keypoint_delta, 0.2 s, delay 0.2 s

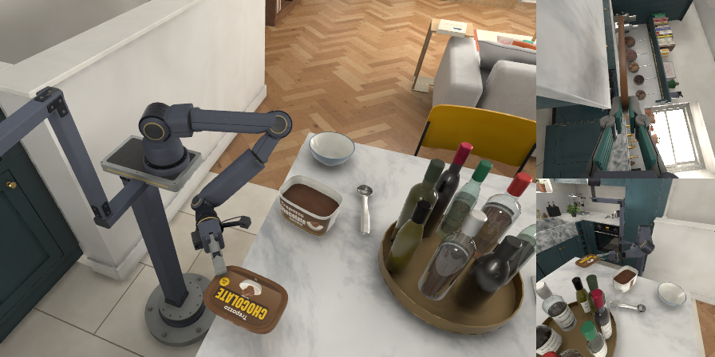R -96 690 437, 31 -5 -95, -8 -100 3, 8. Camera 746, 1 68 73, 100 -2 0

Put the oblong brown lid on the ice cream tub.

R566448567460483491456500492
